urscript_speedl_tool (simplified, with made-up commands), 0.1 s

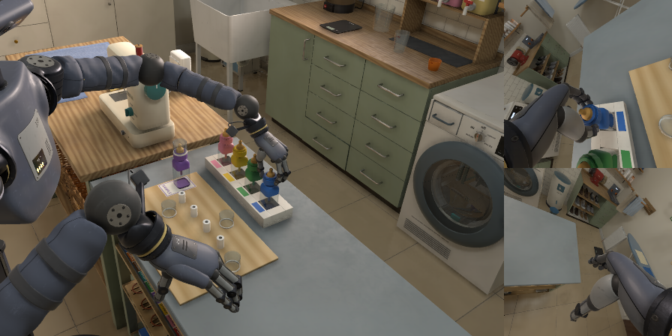R -65 608 514, 0 100 0, 100 0 6, 96, tips 15 -12 123, 21 106 124, 4 106 125, -13 107 122, -28 104 102. L 88 843 1166, 0 100 0, -84 0 55, 39, tips 15 -20 124, 24 -73 125, 6 -74 125, -10 -43 56, -22 -41 51. Base. Camera 987, 2 57 82, 100 -4 0

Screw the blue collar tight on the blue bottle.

right: speedl(in_tool([0.000, 0.000, 0.000, 0.00, 0.00, 0.00]), a=5)
right: rq_move(0)
right: set_thumb([0.000, 0.000, 0.000])
right: set_index([0.000, 0.000, 0.000])
right: set_middle([0.000, 0.000, 0.000])
right: set_ring([0.000, 0.000, 0.000])
right: set_little([0.000, 0.000, 0.000])
left: speedl(in_tool([0.000, 0.000, 0.000, 0.00, 0.00, 1.21]), a=5)
left: rq_move(192)
left: set_thumb([0.000, 0.021, 0.005])
left: set_index([0.004, -0.011, 0.000])
left: set_middle([0.000, -0.020, 0.001])
left: set_ring([0.000, 0.000, 0.000])
left: set_little([0.000, 0.000, 0.000])
set_base([0.000, 0.000, 0.00])
